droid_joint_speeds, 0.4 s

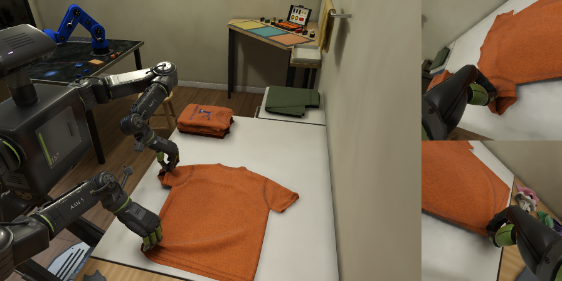R joints 94 45 -107 128 45 -77 94, 435 -137 36, 0 0 -100, 100 -3 0, 0, tips 17 45 122, 22 58 125, 4 56 124, -13 51 121, -28 54 109. L joints 97 40 -105 136 55 -99 122, 385 153 58, -1 0 -100, -90 -43 1, 0, tips 13 -39 125, 17 -52 126, 4 -50 125, -13 -47 122, -28 -49 109. Torso joints 330. Base. Camera 771 -657 776, -22 80 -56, 97 26 -2

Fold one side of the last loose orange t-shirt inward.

[0.07, -0.03, 0.05, -0.07, 0.12, -0.03, -0.07, 1.00, 0.000, 0.000, 0.000, 0.000, 0.000, 0.000, 0.000, 0.000, 0.000, 0.000, 0.000, 0.000, 0.000, 0.000, 0.000, 0.21, 0.10, 0.06, -0.19, 0.14, 0.29, -0.51, 1.00, 0.000, 0.000, 0.000, 0.000, 0.000, 0.000, 0.000, 0.000, 0.000, 0.000, 0.000, 0.000, 0.000, 0.000, 0.000, -0.013, 0.000, 0.000, 0.000]
